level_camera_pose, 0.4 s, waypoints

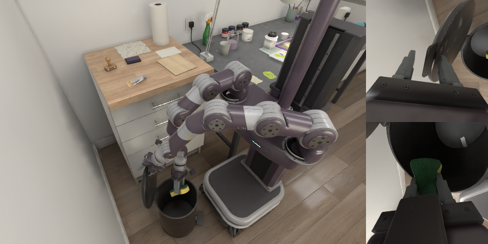R -36 1053 517, -5 84 -55, 47 50 72, 39. L -195 850 514, -58 81 5, 81 58 -8, 50. Camera 1455, -1 71 70, 100 1 0
R491763379495584445547550572039 L451712379442581505581558492050

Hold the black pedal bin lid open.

R489770377495584445547550572036 L451712379442581505581558492044
